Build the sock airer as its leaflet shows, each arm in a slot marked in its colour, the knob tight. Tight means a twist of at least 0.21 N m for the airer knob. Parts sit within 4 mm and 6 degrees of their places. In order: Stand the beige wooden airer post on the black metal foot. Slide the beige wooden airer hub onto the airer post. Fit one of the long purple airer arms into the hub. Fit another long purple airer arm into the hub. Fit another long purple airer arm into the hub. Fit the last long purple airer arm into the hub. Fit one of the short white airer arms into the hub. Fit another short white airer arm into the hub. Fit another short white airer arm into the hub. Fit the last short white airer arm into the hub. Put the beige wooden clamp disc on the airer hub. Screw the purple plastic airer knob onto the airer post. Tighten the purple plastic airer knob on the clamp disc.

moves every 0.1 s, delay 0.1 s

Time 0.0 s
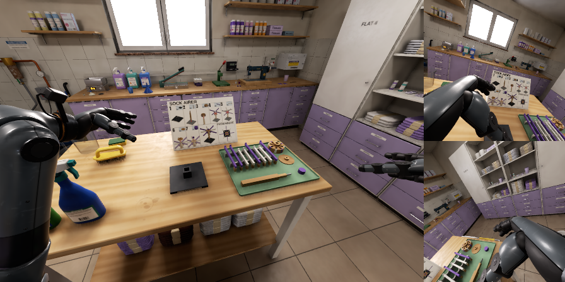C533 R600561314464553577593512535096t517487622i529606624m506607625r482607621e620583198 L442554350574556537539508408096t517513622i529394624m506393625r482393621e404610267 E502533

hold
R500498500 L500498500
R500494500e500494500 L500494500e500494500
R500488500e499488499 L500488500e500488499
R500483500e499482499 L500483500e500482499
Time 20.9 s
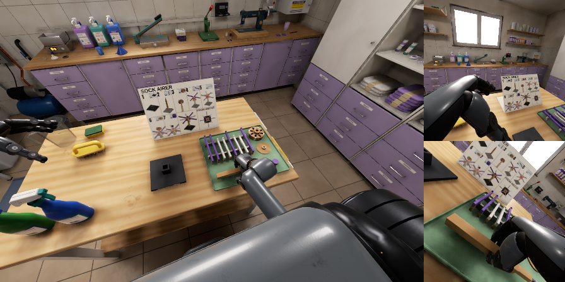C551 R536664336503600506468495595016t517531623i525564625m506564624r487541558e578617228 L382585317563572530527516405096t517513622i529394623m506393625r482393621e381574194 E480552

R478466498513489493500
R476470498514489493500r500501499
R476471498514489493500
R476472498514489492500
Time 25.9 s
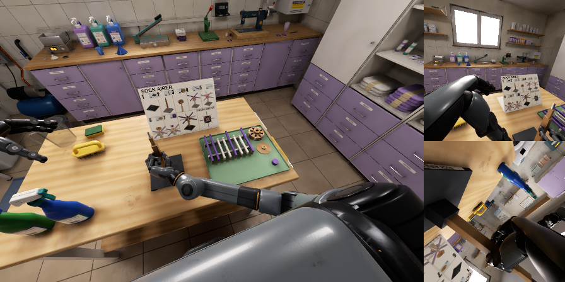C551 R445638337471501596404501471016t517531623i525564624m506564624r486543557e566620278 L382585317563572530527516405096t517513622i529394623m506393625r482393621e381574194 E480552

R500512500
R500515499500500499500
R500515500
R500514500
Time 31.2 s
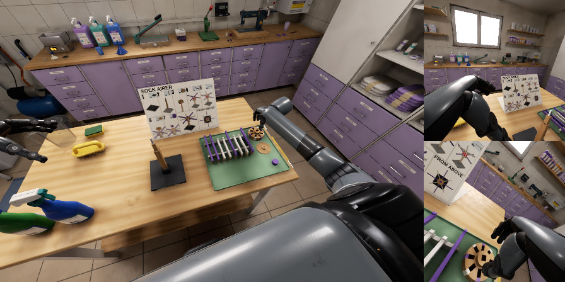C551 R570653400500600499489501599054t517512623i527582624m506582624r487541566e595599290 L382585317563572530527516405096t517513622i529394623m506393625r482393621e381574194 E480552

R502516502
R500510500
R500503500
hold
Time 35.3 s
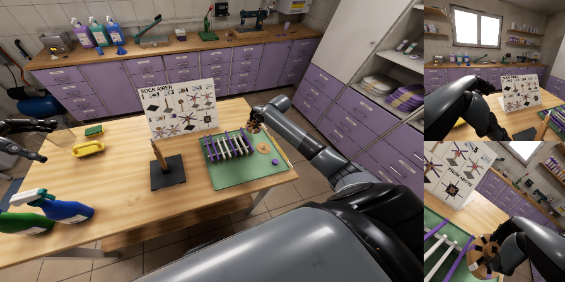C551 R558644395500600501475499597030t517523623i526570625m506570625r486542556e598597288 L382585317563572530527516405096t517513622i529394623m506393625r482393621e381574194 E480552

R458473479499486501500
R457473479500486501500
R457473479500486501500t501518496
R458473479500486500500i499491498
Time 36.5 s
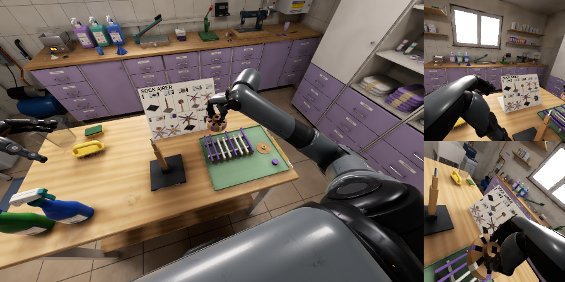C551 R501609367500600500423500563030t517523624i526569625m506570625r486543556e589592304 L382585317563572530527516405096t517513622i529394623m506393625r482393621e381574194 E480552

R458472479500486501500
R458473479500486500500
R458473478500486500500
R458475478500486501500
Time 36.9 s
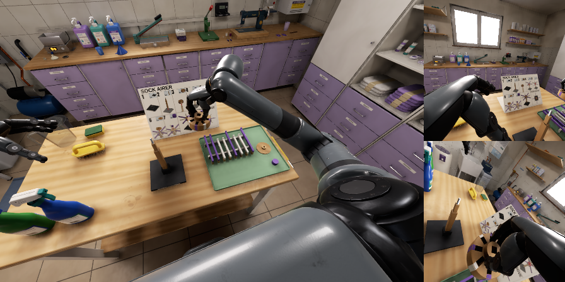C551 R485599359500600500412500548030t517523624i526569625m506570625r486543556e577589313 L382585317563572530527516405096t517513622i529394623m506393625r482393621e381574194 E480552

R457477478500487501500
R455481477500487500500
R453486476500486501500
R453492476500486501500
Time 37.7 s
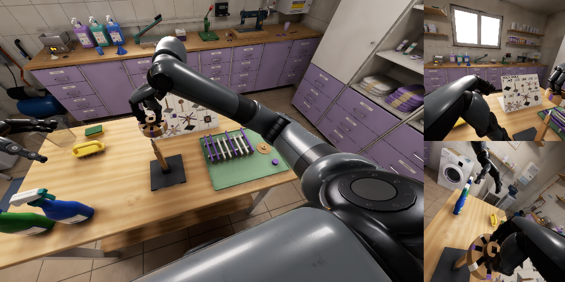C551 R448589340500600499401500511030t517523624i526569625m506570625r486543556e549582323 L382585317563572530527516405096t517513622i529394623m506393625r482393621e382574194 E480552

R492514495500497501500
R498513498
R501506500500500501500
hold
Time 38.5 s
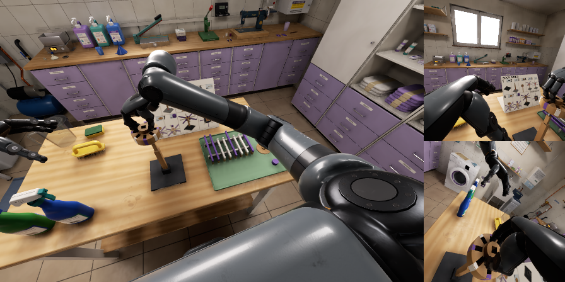C551 R444595338499600499400499507030t517523624i526569625m506570625r486543556e548584322 L382585317563572530527516405096t517513622i529394623m506393625r482393621e381574194 E480552

hold
hold
R502503501500499498500
R503508501501499497500
R502512501501499498500
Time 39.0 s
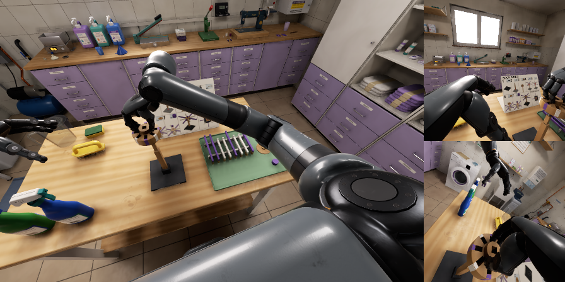C551 R444597339501600500400501506030t517523624i526569625m506570625r486543556e548584322 L382585317563572530527516405096t517513622i529394623m506393625r482393621e381574194 E480552

R501514500
R501514500
R501513500
R501513500
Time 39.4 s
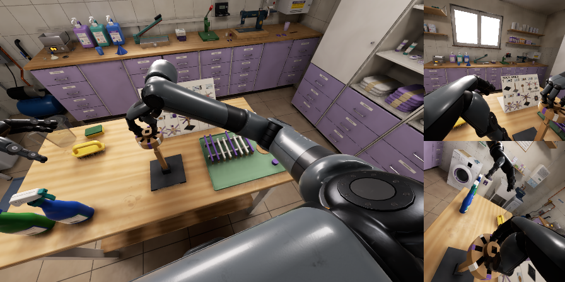C551 R445603339501600500400501506030t517523624i526569625m506570625r486543556e549587320 L382585317563572530527516405096t517513622i529394623m506393625r482393621e381574194 E480552

R500512500
R500510500
R500507499
R500504499
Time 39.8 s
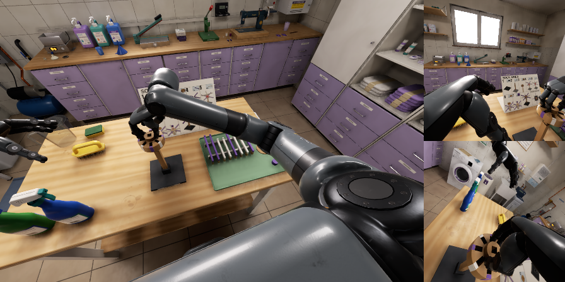C551 R445607339502600500400502506030t517523624i526569625m506570625r486543556e550588319 L382585317563572530527516405096t517513622i529394623m506393625r482393621e381574194 E480552

hold
hold
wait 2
R500504500
R501509500500499500500
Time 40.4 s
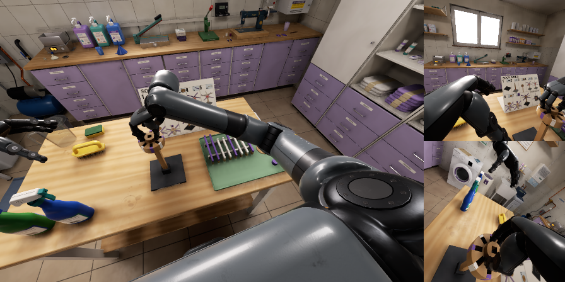C551 R445608339501600500400501506030t517523624i526569625m506570625r486543556e550589319 L382585317563572530527516405096t517513622i529394623m506393625r482393621e381574194 E480552

R501512500t501517496m500492498
R500512500500499500500
R500513500
R501513500500499500500
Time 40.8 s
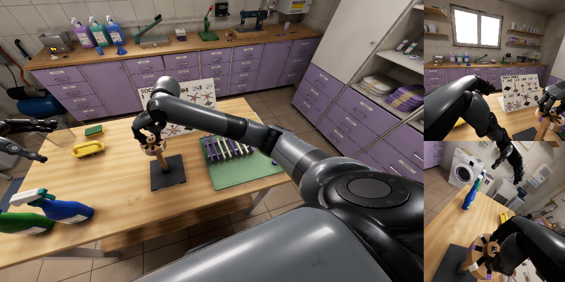C551 R445614339502600500400502504030t516523623i526569625m506570625r486543556e551591318 L382585317563572530527516405096t517513622i529394623m506393625r482393621e381574194 E480552

R501511500
R500509500
R500505499
R500502499
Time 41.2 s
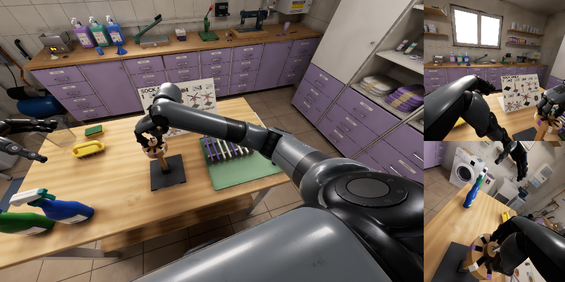C551 R445618339502600500400502504030t516523623i526569625m506570625r486543556e551592317 L382585317563572530527516405096t517513622i529394623m506393625r482393621e381574194 E480552

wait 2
Rt500508498i500496499m500496499
Rt501500500i500499500m500499500
Rt500499500i500501500m500501500
Rt500499500i500502500m500502500
Rt500499500i500503500m500503500
Rt500498500i500503500m500503500
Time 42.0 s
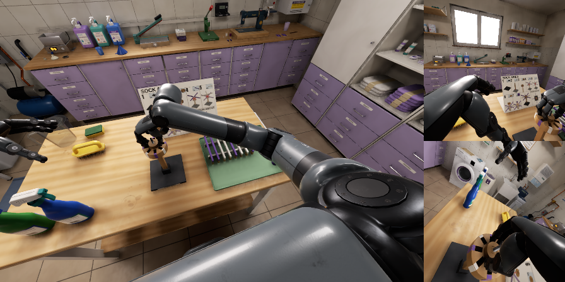C551 R445618339502600500400502504035t516521624i526572625m506573625r486543556e551592317 L382585317563572530527516405096t517513622i529394623m506393625r482393621e381574194 E480552

Rt500493500i501508500m500507500r500499504
Rr500499505
Ri500505500r500500506
Rt500499500i500501500r500499506
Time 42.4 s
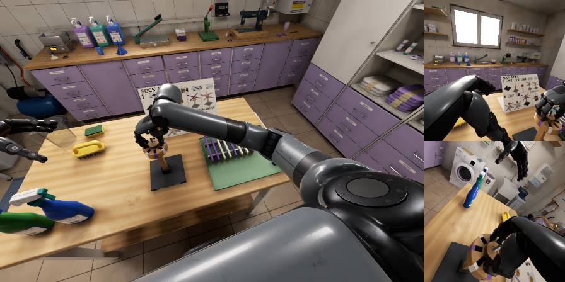C551 R445618339502600500400502504049t516514624i526579625m506579625r487542562e551592317 L382585317563572530527516405096t517513622i529394623m506393625r482393621e381574194 E480552

Rr500499505
Rr500499504
hold
hold
R500497500
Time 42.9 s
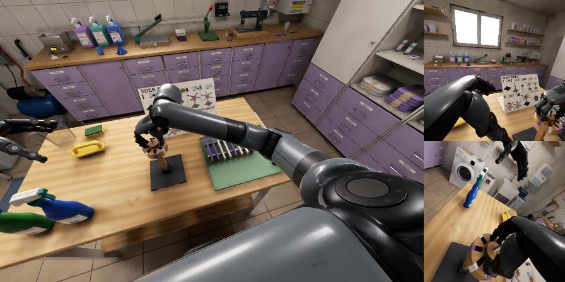C551 R445618339502600500400502504048t516515624i526579625m506580625r487541566e551592317 L382585317563572530527516405096t517513622i529394623m506393625r482393621e381574194 E480552

R500493500
R500488500
R501484500
R501486500
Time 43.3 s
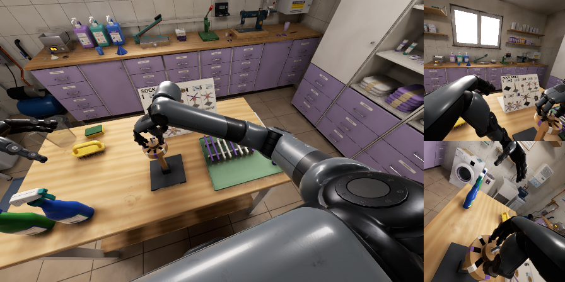C551 R445614339501600500400501504048t516515624i526579625m506580625r487541566e551591318 L382585317563572530527516405096t517513622i529394623m506393625r482393621e381574194 E480552

hold
R500499500
hold
hold
R500490500t500506500i499494500m500494500
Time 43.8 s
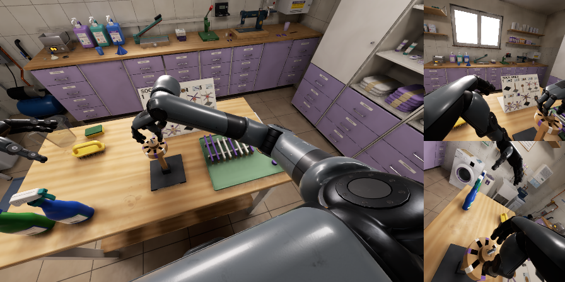C551 R445612339501600500400501504048t516515624i526579625m506580625r487541566e550590318 L382585317563572530527516405096t517513622i529394623m506393625r482393621e381574194 E480552

R501480501t500511500i499488500m500488500
R508478504500505500500t500512500i499488500m500487500
R516482507500511500500t500511500m500489500
R523489510500515500500t501503500i499494500
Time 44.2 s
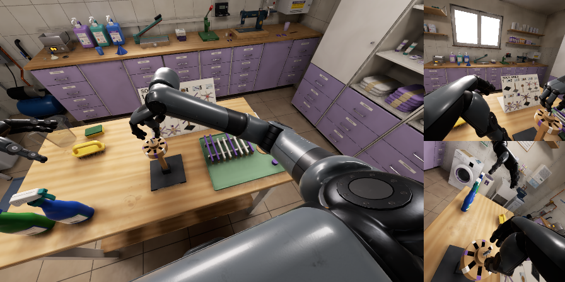C551 R447605340502600500400502509026t516525624i525568625m506568625r487541566e552588320 L382585317563572530527516405096t517513622i529394623m506393625r482393621e382574194 E480552

R527495512500517501500t500503500
R529499512500518501500t501501499i500497499m500497499
R529500512500519500500t501509498i500495499m500495498r500500498
R527502512499519500500t500501500i500499500m500499500r500499500
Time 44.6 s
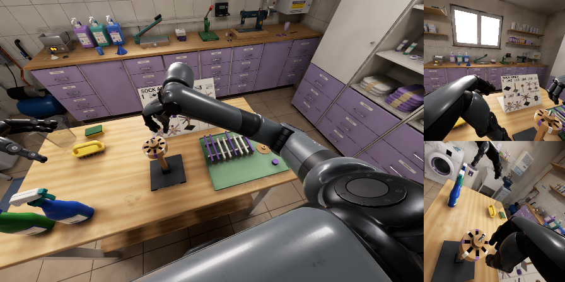C551 R458602345500600500406500534017t517529623i525563624m506563625r487541566e562590317 L382585317563572530527516405096t517513622i529394623m506393625r482393621e381574194 E480552

R526505511499519500500t500505499i500497499m500498499r500500499
R526507511500519499500t499498501i500502500m500503501r500500501
R526509510500519499500
R526512510500519499500
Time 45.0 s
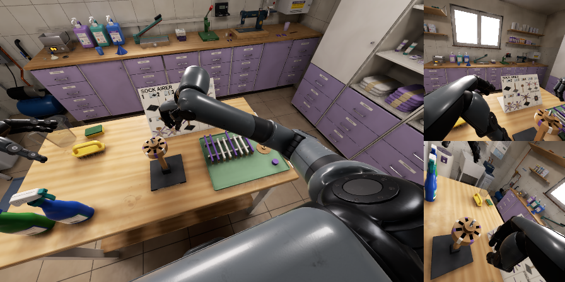C551 R470605350500600499419501559013t517532623i525561624m506562624r487540566e570593313 L382585317563572530527516405096t517513622i529394623m506393625r482393621e381574194 E480552

R525513510500518500500
R525514510500518500500
R525515510500519499500
R525515510500519499500
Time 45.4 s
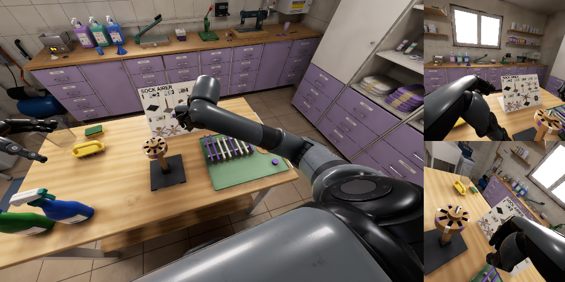C551 R481610354500600499439501579016t517531624i525563624m506563625r487541566e576597308 L382585317563572530527516405096t517513622i529394623m506393625r482393621e381574194 E480552

R524515509500519499500
R525515509500519499500
R525515510500518500500
R525515510500518500500
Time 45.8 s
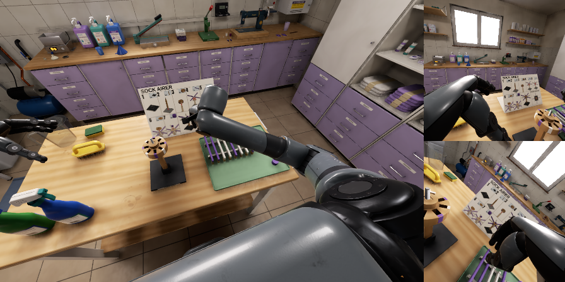C551 R491617358500600499463501593016t517531624i525563624m506563625r487541566e580600303 L382585317563572530527516405096t517513622i529394623m506393625r482393621e381574194 E480552

R524515510500519499500
R524515509500519499500
R524515509500519499500
R525515510500519499500
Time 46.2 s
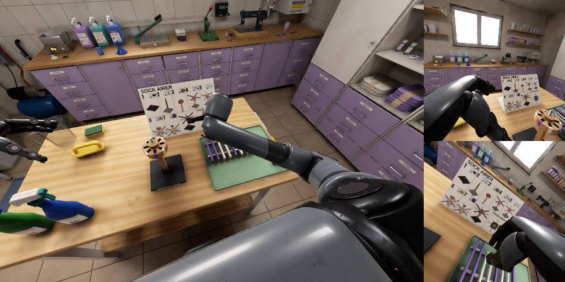C551 R502623362500600499490501600016t517531624i525563624m506563625r487541566e582602299 L382585317563572530527516405096t517513622i529394623m506393625r482393621e381574194 E480552

R525515510501518500500
R525515509500518500500
R525515509500519499500e501503495
R524515510500519499500e500502497
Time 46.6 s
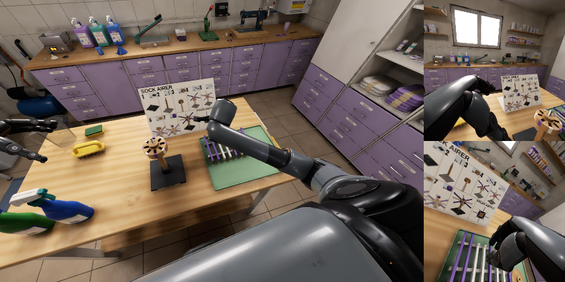C551 R513629366500600499518501598016t517531624i525563624m506563625r487541566e583604296 L382585317563572530527516405096t517513622i529394623m506393625r482393621e381574194 E480552

R524515510500519500500
R524515509500519500500
R525515509500519499500
R525515509500518499500
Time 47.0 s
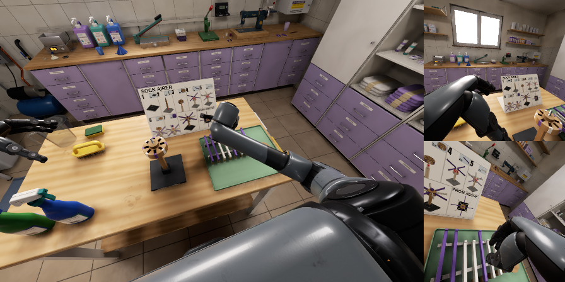C551 R525637371500600499548501588016t517531624i525563624m506563625r487541566e582606294 L382585317563572530527516405096t517513622i529394623m506393625r482393621e381574194 E480552

R524515510500518500500
R525514510500519500500
R525515509500519499500
R524515509500519499500e495501502
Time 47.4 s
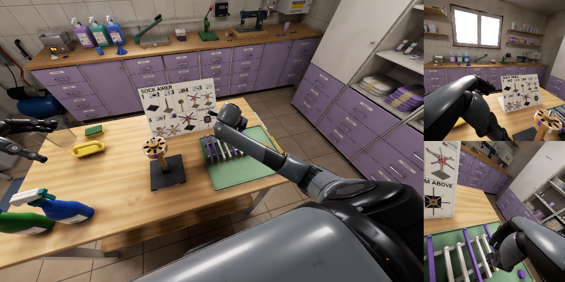C551 R534642374500600499568501573016t517531624i525563624m506563625r487541566e580608293 L382585317563572530527516405096t517513622i529394623m506393625r482393621e381574194 E480552

R524514510500519499500
R525514510500518500500
R524515510500518500500
R524515509500518499500
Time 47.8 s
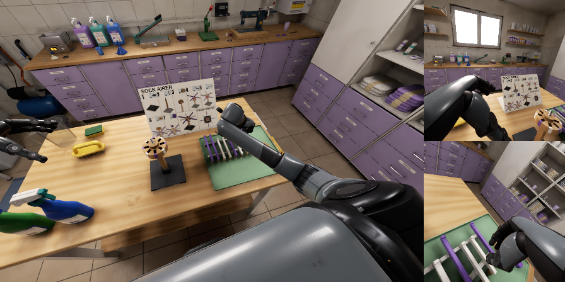C551 R545649378500600498586501552016t517531624i525563624m506563625r487541566e577609294 L382585317563572530527516405096t517513622i529394623m506393625r482393621e381574194 E480552

R523514508500517499500
R518516507500514500500
R513517505501510500500
R507518502501506500500
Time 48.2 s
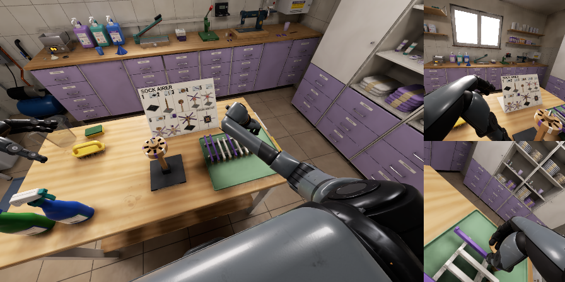C551 R553655382500600498595501531016t517531624i525563624m506563625r487541566e573609296 L382585317563572530527516405096t517513622i529394623m506393625r482393621e381574194 E480552

R502516500
R500510500
hold
hold
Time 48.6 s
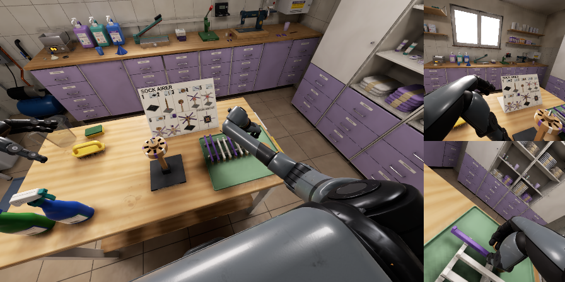C551 R554661382500600499596500527016t517531624i525563624m506563625r487541566e572610295 L382585317563572530527516405096t517513622i529394623m506393625r482393621e381574194 E480552

hold
hold
R502505501
R502510502501501500500
R501512501
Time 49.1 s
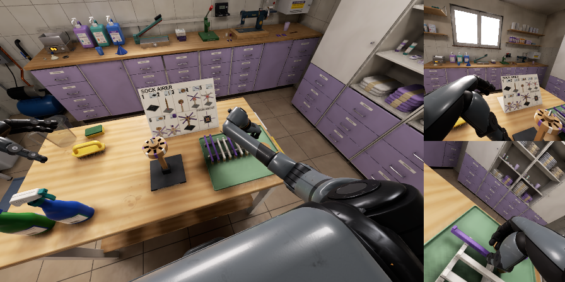C551 R555663383500600500596500527016t517531624i525563624m506563625r487541566e572610295 L382585317563572530527516405096t517513622i529394623m506393625r482393621e381574194 E480552

R500512500
R500512500e500499501
R500510500
R501505500
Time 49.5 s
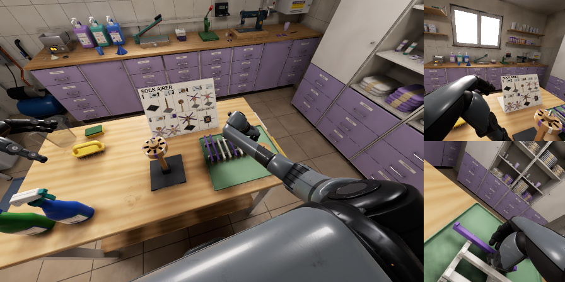C551 R555668383500600500596500526016t517531624i525563624m506563625r487541566e571610296 L382585317563572530527516405096t517513622i529394623m506393625r482393621e381574194 E480552

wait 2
Rt500503500i500498500m500497500
Rt500505500i500496500m500495500
Rt500505500m500494500
Rt500505500i500496500m500494500
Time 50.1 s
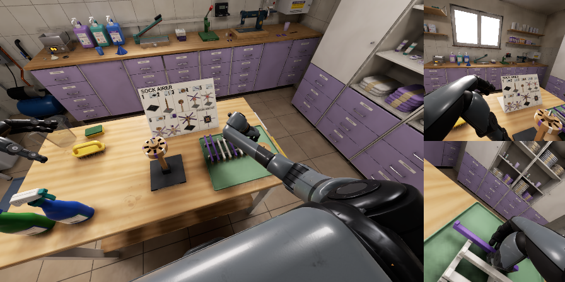C551 R555668383500600500596500526010t517534624i525560624m506560625r487541566e571610295 L382585317563572530527516405096t517513622i529394623m506393625r482393621e381574194 E480552

Rt500499500i500496501m500499500
Ri500496500
Rt501504499i500499500m500497499
Rt501512497i500498498m500494498r500500499
